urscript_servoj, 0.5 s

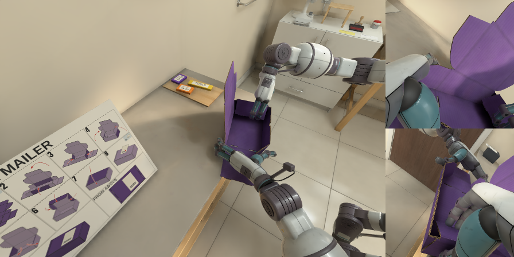R joints 78 40 -49 97 90 -80 -52, 689 -108 847, 1 1 -100, -10 99 1, 48, tips 18 24 153, 30 90 154, 6 94 154. L joints 28 36 -18 120 42 -30 75, 657 101 841, 26 -91 -31, -95 -30 6, 119, tips 21 44 130, 30 -159 130, 6 -160 132. Torso joints 415. Base. Camera 581 588 1416, 38 -56 -74, -82 -58 2
servoj([1.3604, 0.6915, -0.8612, 1.7010, 1.5661, -1.3974, -0.9083]) # right
rq_move(152) # right
set_thumb([0.018, 0.024, 0.153]) # right
set_index([0.030, 0.090, 0.154]) # right
set_middle([0.006, 0.094, 0.154]) # right
servoj([0.4857, 0.6323, -0.3102, 2.0934, 0.7317, -0.5209, 1.3041]) # left
rq_move(0) # left
set_thumb([0.021, 0.044, 0.130]) # left
set_index([0.030, -0.159, 0.130]) # left
set_middle([0.006, -0.160, 0.132]) # left
set_torso([0.415])
set_base([0.000, 0.000, 0.0000])

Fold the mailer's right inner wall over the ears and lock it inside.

servoj([1.3559, 0.6885, -0.8699, 1.6943, 1.5548, -1.3949, -0.9058]) # right
rq_move(185) # right
set_thumb([0.022, 0.033, 0.152]) # right
set_index([0.030, 0.088, 0.154]) # right
set_middle([0.006, 0.093, 0.154]) # right
servoj([0.4654, 0.5558, -0.2798, 2.1073, 0.6354, -0.5659, 1.3337]) # left
set_index([0.030, -0.160, 0.131]) # left
set_base([0.000, 0.000, -0.0004])
